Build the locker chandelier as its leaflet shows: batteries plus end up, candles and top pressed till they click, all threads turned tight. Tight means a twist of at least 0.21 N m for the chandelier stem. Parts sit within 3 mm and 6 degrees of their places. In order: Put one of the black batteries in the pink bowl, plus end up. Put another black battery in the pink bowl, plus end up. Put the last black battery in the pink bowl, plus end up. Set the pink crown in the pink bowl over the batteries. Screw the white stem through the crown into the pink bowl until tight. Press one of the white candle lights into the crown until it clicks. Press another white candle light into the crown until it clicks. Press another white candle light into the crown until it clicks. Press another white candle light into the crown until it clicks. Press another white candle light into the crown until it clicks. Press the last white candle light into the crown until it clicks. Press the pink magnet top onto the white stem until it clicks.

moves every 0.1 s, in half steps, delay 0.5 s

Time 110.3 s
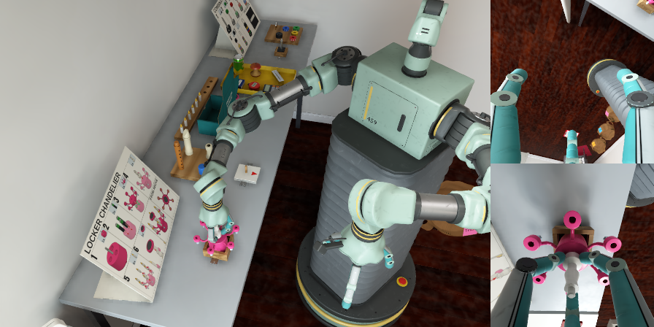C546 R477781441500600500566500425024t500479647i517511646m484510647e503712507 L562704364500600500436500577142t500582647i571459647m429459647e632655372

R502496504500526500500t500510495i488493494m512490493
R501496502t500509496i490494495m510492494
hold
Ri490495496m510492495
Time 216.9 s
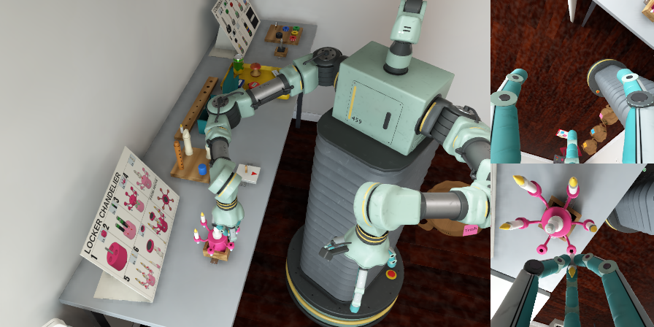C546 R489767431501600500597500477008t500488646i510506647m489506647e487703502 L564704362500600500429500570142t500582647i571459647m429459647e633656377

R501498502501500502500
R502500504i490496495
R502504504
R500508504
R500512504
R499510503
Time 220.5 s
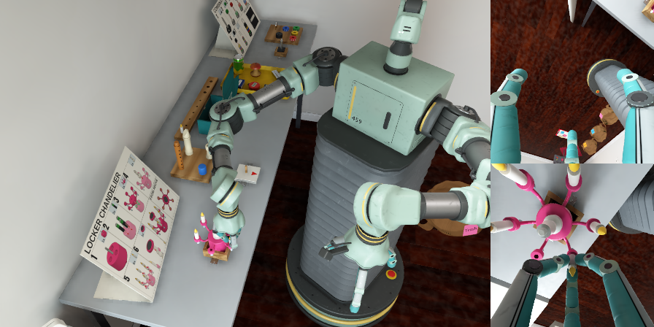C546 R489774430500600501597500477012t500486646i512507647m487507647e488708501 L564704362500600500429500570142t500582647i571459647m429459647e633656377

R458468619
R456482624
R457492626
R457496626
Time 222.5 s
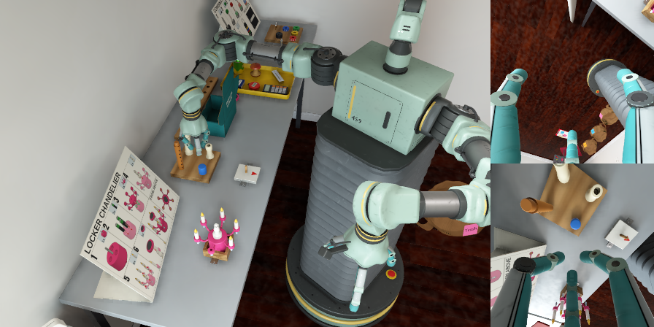C546 R456755520501600500597499475029t500478646i520511647m480511647e491691584 L564704363500600500429500570142t500582647i571459647m429459647e633656377

R457514621
R456524620502502499500
R457538614
R462550610
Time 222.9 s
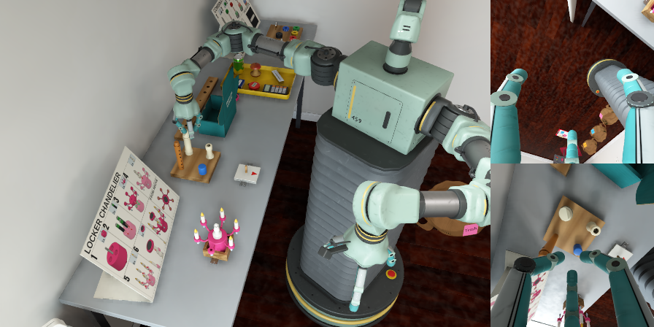C546 R449755539501600500597499474029t500478646i520511647m480511647e496689592 L564704363500600500429500570142t500582647i571459647m429459647e633656377

R465560599
R470566587
R476566570
R483560552
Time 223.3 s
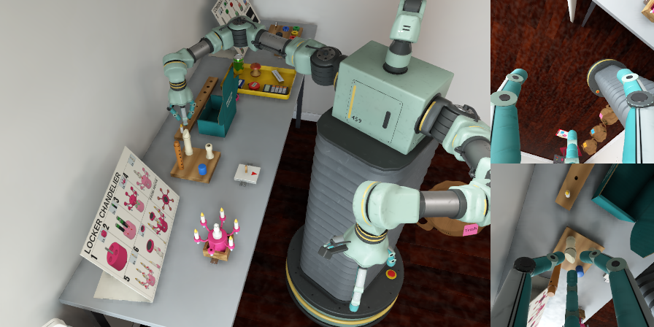C546 R440758563501600500596499474029t500478646i520511647m480511647e500688598 L564704363500600500429500570142t500582647i571459647m429459647e633656377

R490548535501502502500
R494534519
R500518509
hold
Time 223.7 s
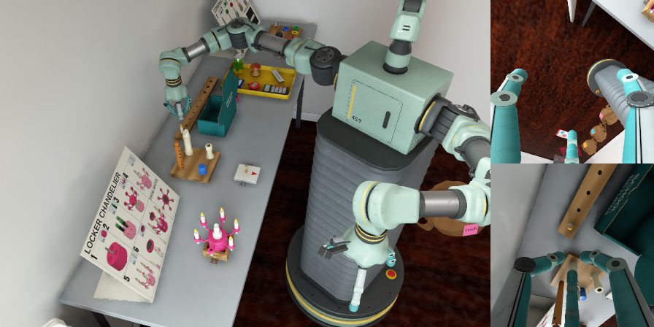C546 R433770580502600500596498473029t500478646i520511647m480511647e498691595 L564704363500600500429500570142t500582647i571459647m429459647e633656377

R503498501501500502500
hold
hold
R504506498
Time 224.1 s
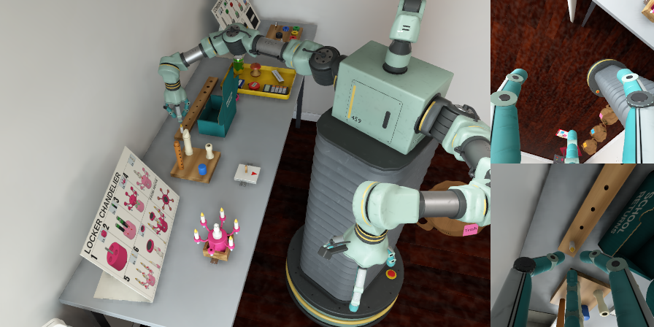C546 R431778586501600500596499473029t500478646i520511647m480511647e496694592 L564704363500600500429500570142t500582647i571459647m429459647e633656377

R504516498498500501500
R505534497498498501500
R505544497
R505552497
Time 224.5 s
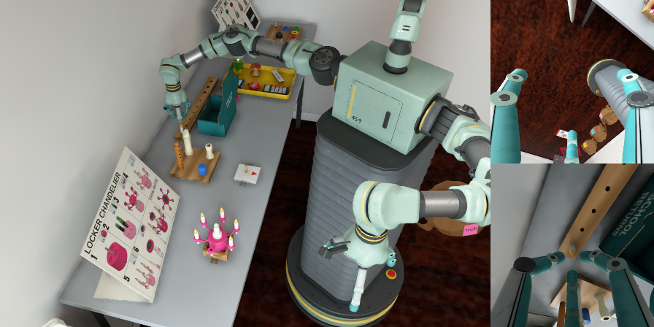C546 R431779586501600501596499473029t500478646i520511647m480511647e496694592 L564704363500600500429500570142t500582647i571459647m429459647e633656377

R504550498499500503500
R504540500
R504528500
R504514500
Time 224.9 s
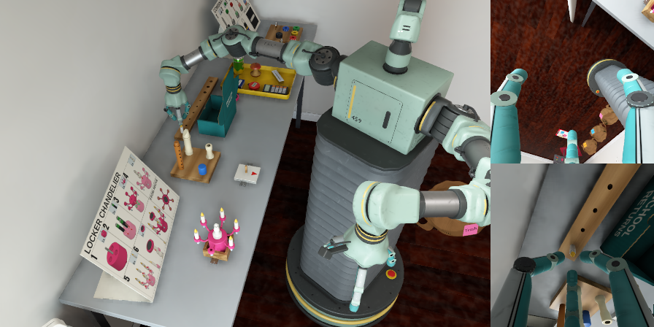C546 R431783586501600500596499473029t500478646i520511647m480511647e495696591 L564704363500600500429500570142t500582647i571459647m429459647e633656377

hold
hold
hold
Rt500503501i495498500m504498500
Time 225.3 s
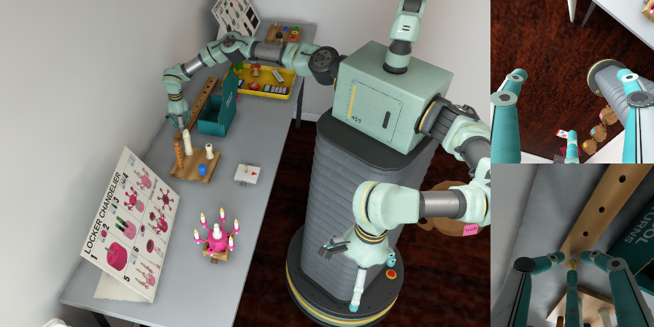C546 R431791586500600500596500473029t500478646i520511647m480511647e494699589 L564704363500600500429500570142t500582647i571459647m429459647e633656377

Rt500504501i495497500m505497500
Rt500505500i495497499
Rt500506500i494497500m505497500
Rt500506500i495497500m505497500
Rt500505500i495497500m505497500
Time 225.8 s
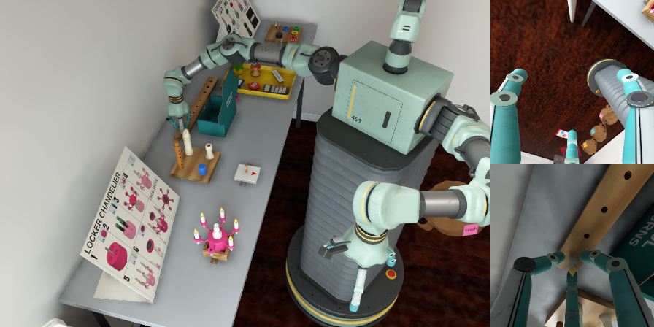C546 R431793586499600500596500473029t500478646i519511647m480511647e494700588 L564704363500600500429500570142t500582647i571459647m429459647e633656377

Rt500506499i495497499m505497499
Rt500502499i497498498m503499498
Rt500505497i493496496m507496496
Rt500508495i489494493m511494493
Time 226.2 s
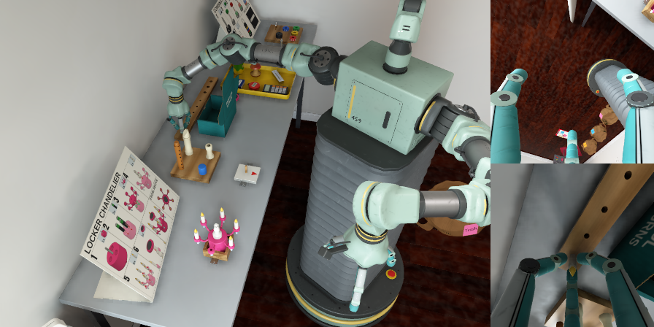C546 R431793586499600500596500473015t500484647i513508647m486508647e494700588 L564704363500600500429500570142t500582647i571459647m429459647e633656377

Rt500508496
hold
Rm510494495
R503484501
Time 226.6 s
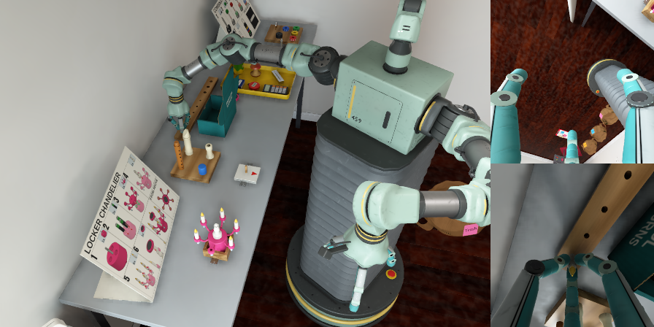C546 R431793586499600500596500473010t500487647i511506647m488507647e494700588 L564704363500600500429500570142t500582647i571459647m429459647e633656377

R502472499
R502450495
R500432484
R499416464502500499500
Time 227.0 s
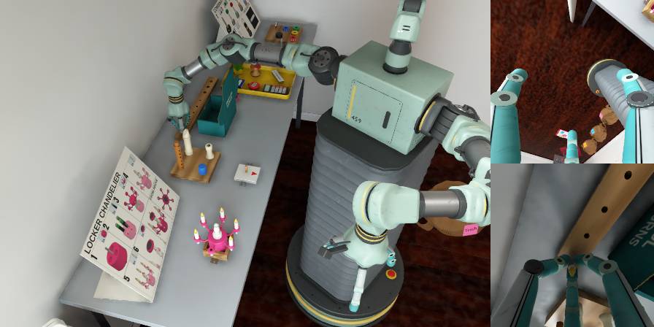C546 R431793586499600500596500473008t500488646i510506646m489506646e494700588 L564704363500600500429500570142t500582647i571459647m429459647e633656377

R494410442
R486412416
R480418401e477486469
R478426389
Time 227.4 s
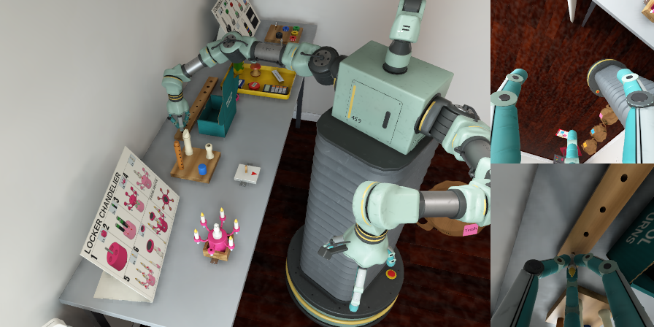C546 R431790586499600500596500473008t500488646i510506646m489506647e495698589 L564704363500600500429500570142t500582647i571459647m429459647e633656377

R477434383
R481442378
R489448376
R497452374
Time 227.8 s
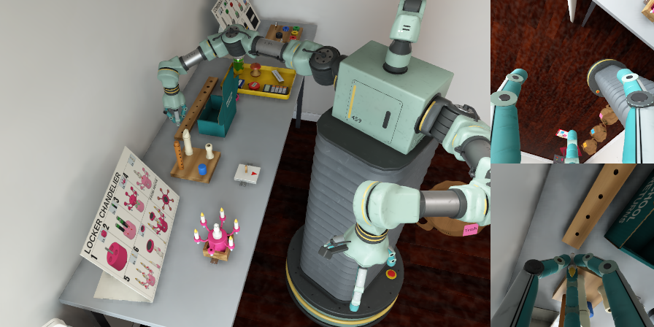C546 R429774575500600500596500473008t500488646i510506646m489506647e494693590 L564704363500600500429500570142t500582647i571459647m429459647e633656377

R505454372
R514458372
R523462371
R536466373500498500500
